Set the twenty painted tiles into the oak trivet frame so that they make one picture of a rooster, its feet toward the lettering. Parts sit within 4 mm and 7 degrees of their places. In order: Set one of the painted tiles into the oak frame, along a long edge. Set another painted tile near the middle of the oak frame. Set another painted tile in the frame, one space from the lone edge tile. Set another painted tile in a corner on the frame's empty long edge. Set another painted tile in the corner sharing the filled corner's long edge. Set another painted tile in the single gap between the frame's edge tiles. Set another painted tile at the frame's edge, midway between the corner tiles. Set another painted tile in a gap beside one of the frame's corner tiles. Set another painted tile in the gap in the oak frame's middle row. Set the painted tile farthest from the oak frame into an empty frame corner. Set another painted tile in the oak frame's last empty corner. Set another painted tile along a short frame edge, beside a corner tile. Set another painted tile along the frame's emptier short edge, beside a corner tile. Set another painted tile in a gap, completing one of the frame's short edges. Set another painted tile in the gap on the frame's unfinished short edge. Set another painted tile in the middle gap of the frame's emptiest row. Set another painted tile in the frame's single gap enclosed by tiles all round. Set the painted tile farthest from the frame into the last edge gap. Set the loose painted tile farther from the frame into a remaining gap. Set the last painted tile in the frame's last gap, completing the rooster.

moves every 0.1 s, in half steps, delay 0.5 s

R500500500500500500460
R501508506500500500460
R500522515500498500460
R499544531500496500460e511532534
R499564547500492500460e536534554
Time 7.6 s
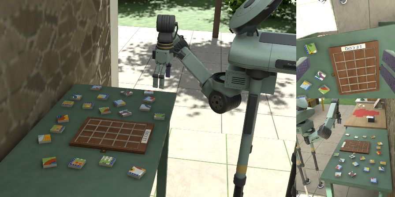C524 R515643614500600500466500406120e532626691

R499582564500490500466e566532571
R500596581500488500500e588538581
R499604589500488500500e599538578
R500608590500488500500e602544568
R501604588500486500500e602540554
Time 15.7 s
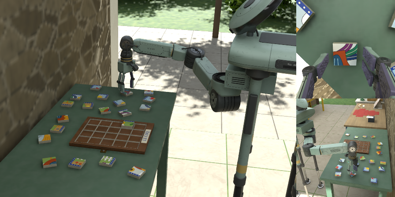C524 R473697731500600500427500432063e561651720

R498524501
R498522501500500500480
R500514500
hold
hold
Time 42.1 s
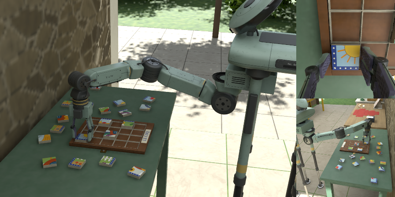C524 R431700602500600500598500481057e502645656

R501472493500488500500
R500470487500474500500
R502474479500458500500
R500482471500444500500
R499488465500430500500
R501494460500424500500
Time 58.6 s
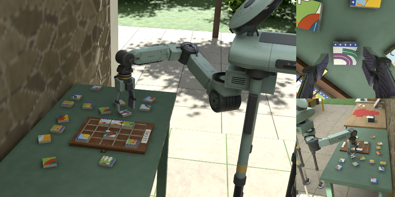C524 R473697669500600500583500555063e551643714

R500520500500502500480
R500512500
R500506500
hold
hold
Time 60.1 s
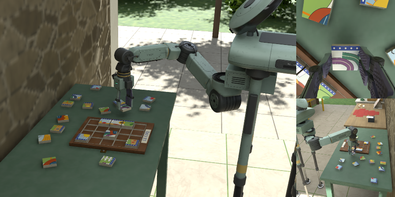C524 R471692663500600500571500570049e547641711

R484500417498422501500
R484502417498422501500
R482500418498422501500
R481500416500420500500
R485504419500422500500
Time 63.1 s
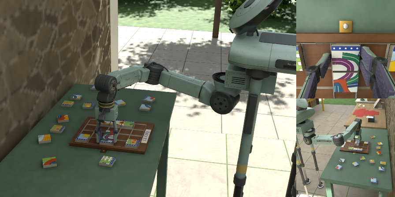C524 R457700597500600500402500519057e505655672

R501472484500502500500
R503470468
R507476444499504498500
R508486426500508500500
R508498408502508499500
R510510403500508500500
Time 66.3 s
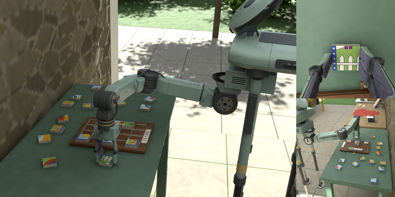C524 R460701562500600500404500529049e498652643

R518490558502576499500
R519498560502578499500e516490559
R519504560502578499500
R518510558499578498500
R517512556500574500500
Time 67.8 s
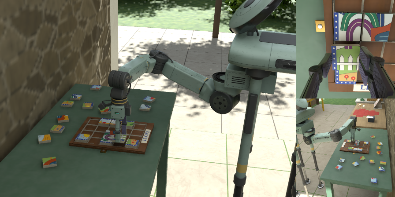C524 R471695594500600500519500598049e510642675

R500516500
R500520500
R500518500
R500512500
R500508500500500500510
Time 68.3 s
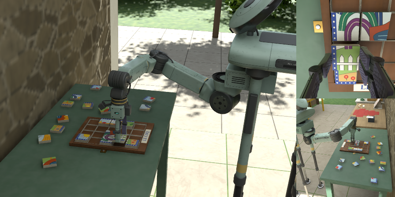C524 R471696594500600500519500598049e510642675

R500504500500500500508
hold
hold
hold
hold
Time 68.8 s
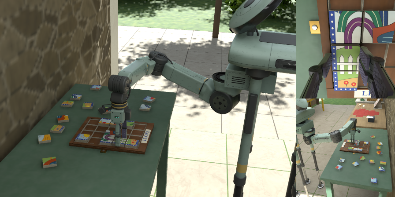C524 R471700594500600500519500598050e510644675

R500488500
R500476500
R500462500
R500456500
R500462500
R500472500
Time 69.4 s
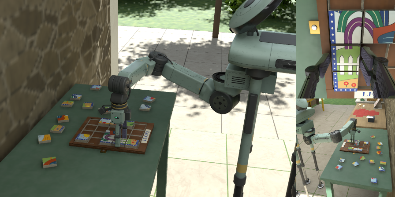C524 R471699594500600500519500598057e510644675

R500486500
hold
hold
B501500500
B508503500
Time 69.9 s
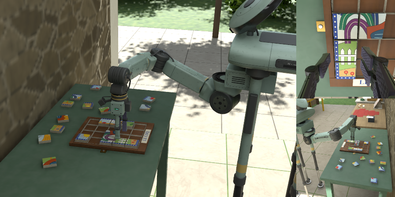C524 R471689594500600500519500598057e511639674

R500500500 B522507500
B537512501
B547515501
B550516500
B548515500
B540513501
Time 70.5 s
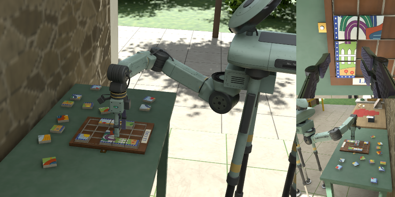C524 R467688594500600500519500598057e507639674

B526509501
B510504500
hold
hold
hold
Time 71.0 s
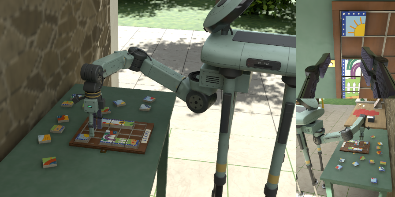C524 R440689595500600500519500598057e480639675

hold
hold
hold
R493500510500506500506
R484502523500514500500
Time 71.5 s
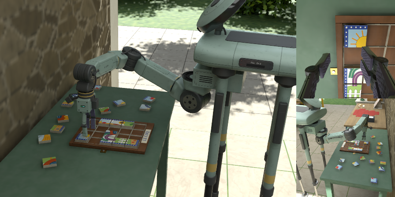C524 R438689595500600500519500598057e478639675

R468502545500526500500
R454502567500538500500
R441502587500548500500
R433504599500556500500
R429508605500560500500
R428512606501562502500
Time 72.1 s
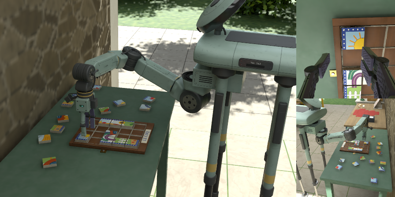C524 R435689598500600500526500597063e479639677

R428518606501560502500
R430524602501558502500
R438526590500552500500
R451522571500540500500
R466516546503528501500
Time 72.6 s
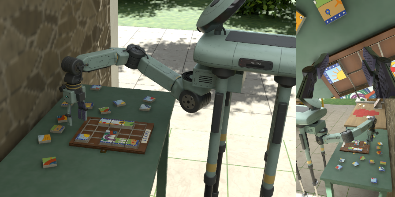C524 R418690624501600499569500572063e484639686

R479512527503516501500
R490506511501508502500
R497502503501502502500
hold
hold
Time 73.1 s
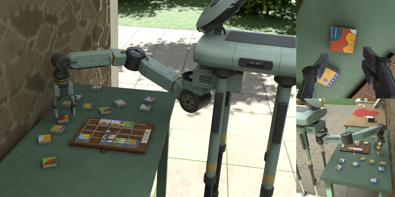C524 R402696648501600499594500533063e483643687

hold
hold
hold
R501500497
hold
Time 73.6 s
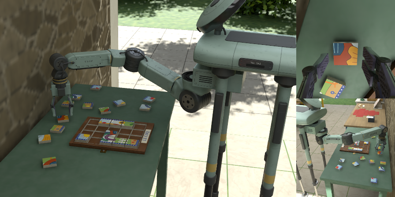C524 R400697651500600500596500528063e483644687

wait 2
R500508500
R499518503
R499524503
R498520501500500500480
R500512500
R500506500
hold
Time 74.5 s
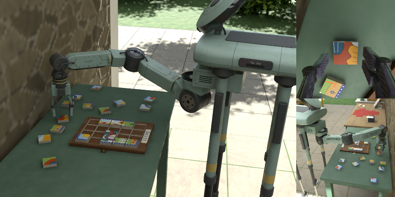C524 R401698650500600500596500528063e483644687

hold
hold
hold
R500484500500500500490
R502468499500498500500
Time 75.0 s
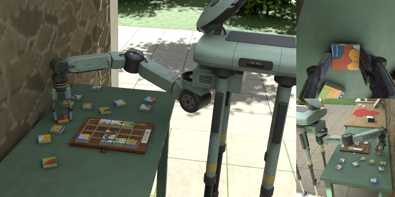C524 R400702651500600500596500528050e483646687

R511456495500488500500
R520454491500476500500
R534460487500458500500
R546468481500442500500
R555480477500432500500e524498529
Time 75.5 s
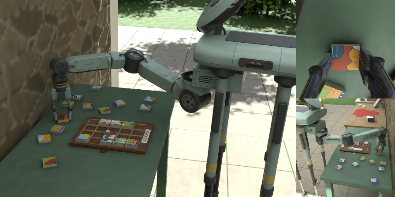C524 R400700651500600500596500528049e483644687

R561490474499426498500
R563496473499422498500
R563498473499424498500
R563500473499424498500
R564500473499420498500
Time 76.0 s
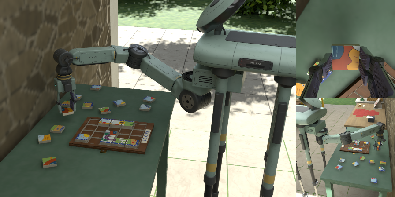C524 R409690647499600500579500561049e488640691

R563500473499422498500
R561500474500424500500
R562500472500422500500
R562500472499424498500
R563504473499424498500e501526511
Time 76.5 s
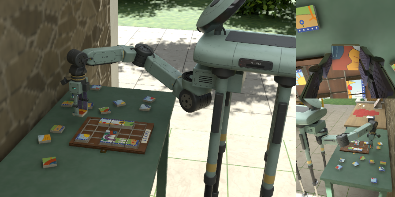C524 R426689639499600500517500598049e494642699

R563506473499422498500e507510510
R563512473499422498500e512494508
R561516474502424499500
R552518478500436500500
R542518481499446498500
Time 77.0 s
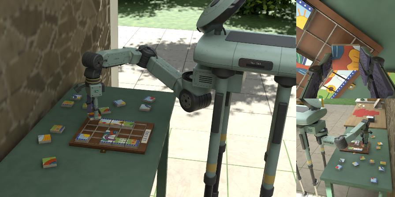C524 R443689632499600500447500585049e497647703

R529512487499464498500
R518508492500478500500
R507504497500490500500
hold
hold
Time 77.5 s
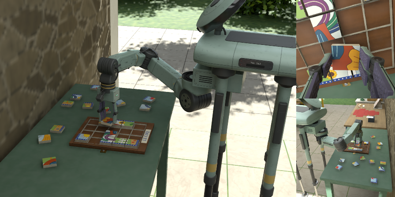C524 R459693625499600500406499533049e498649705

R500510500
R500520500
R500522500
R500518500
R500514500
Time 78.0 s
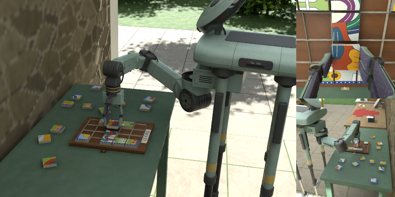C524 R462695623500600500402500519049e498651705

R500508500500500500510
R500502500500500500508
hold
hold
hold
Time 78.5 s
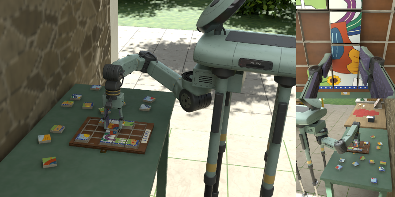C524 R462699623500600500402500519049e497653705

hold
R501486502
R500472504500502500506
R495462518500506500500e518470505
R488458536500512500500e537454514
R482464561500522500500e553460524
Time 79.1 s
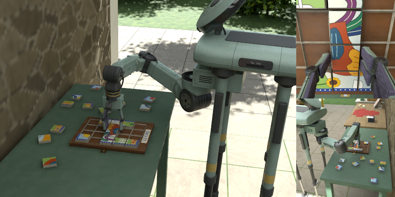C524 R462700623500600500402500519057e497653705

R478474581500530500500
R473484598499536498500
R470492608500540500500
R469496615502542499500
R468500613502542499500
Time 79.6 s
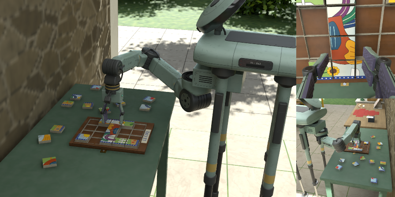C524 R461691629500600500403500526063e505645708

R466502613502542499500
R467500614503542501500
R467500616503542501500
R468500613501542502500
R468502613501542502500
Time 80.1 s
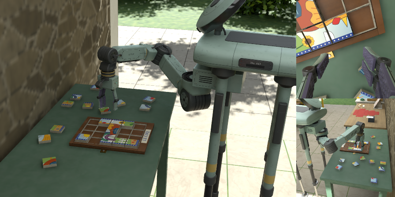C524 R453688658501600499419501558063e521646717

R467502614502542499500
R468500612502540499500
R466500613503542501500
R467506614503542501500
R466512613503540501500
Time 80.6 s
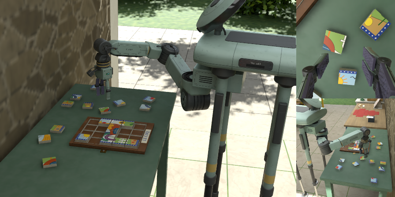C524 R445688689500600499448501585063e528646720

R465520611503540501500
R467528605503540501500
R472530592503534501500
R476530577503528501500
R481522550503520501500
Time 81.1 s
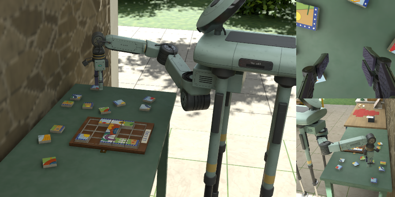C524 R436689721501600499485501599063e523647718

R487516530503512501500
R492508512
hold
hold
hold
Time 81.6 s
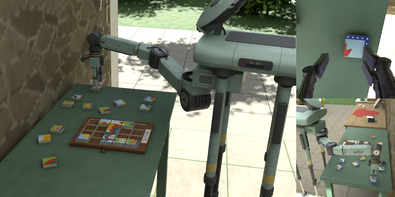C524 R430696746501600499517501598063e511651714

hold
hold
hold
R498500501
hold
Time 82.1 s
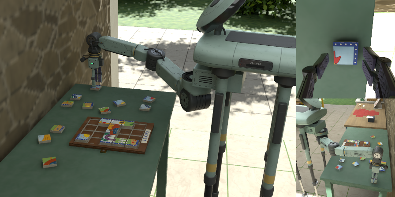C524 R429697749500600500520500598063e510652714

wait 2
R500510500
R500520500500502500500
R500522500
R500520500500500500480
R500512500
R500506500
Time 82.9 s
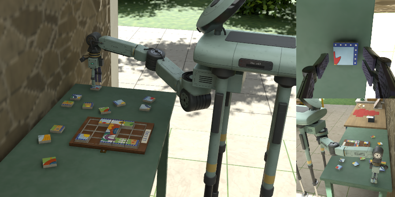C524 R428697749500600500520500598063e510652714

hold
hold
hold
hold
R500502500500500500490
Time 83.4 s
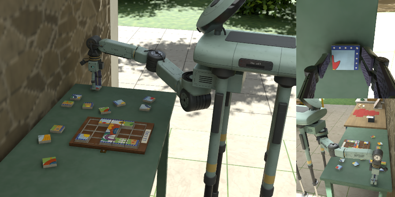C524 R428702749500600500521500598051e511654715

hold
hold
hold
hold
R501486497
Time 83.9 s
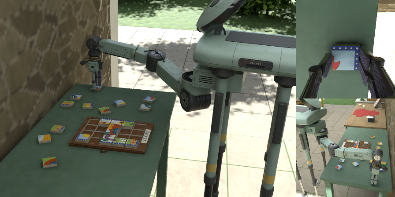C524 R428702749500600500521500598049e511654715

R502468495
R502450481
R503446463
R506454436
R510466412500500500500
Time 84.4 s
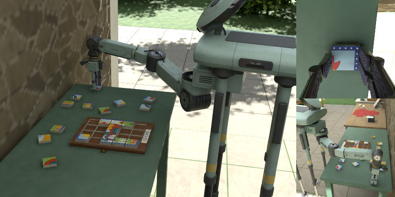C524 R428701749500600500521500598049e511654714

R511478394
R512488382
R512496378
R513498380497498499500
R513500375e500498500
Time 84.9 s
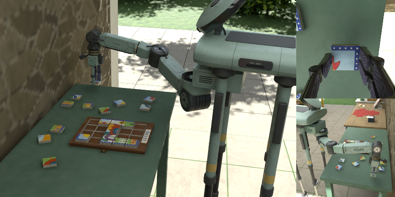C524 R430689735500600501521499598049e516647715

R512500378
R510500374
R511500376
R511504376
R512510378
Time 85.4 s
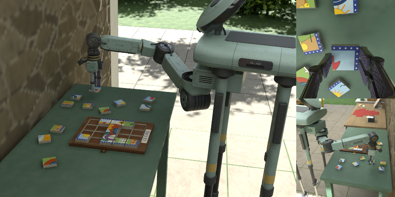C524 R433688703500600501520499598049e520644716

R510516379498498501500
R511520380
R510522397
R508522417
R505518443
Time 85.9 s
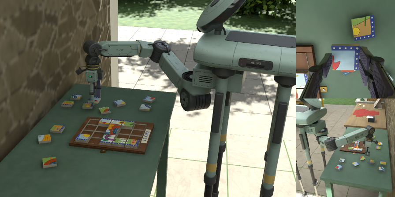C524 R436689669500600501520499598049e514641712

R504512465
R502506486
hold
hold
hold
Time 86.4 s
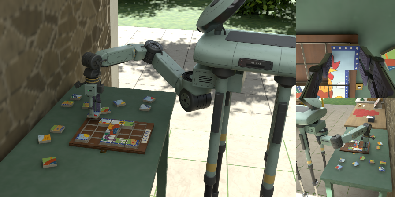C524 R438695643500600500519500598049e503640705

R500498500
hold
R500498500
R498498501
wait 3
R502508499
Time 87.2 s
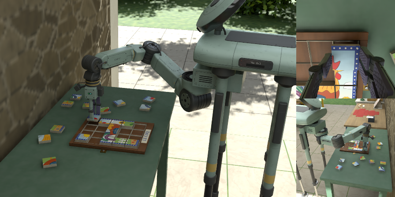C524 R438695642500600500519500598049e503640705

R502516499
R500520500500498500500
R500518500
R502514499
R500508500500500500510
R500504500500500500508
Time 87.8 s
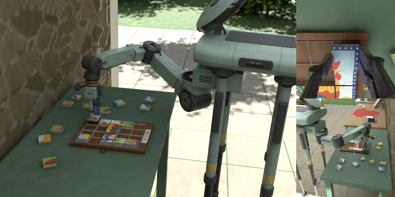C524 R438696641500600500519500598049e502640705

hold
R500500500
hold
hold
R500490500
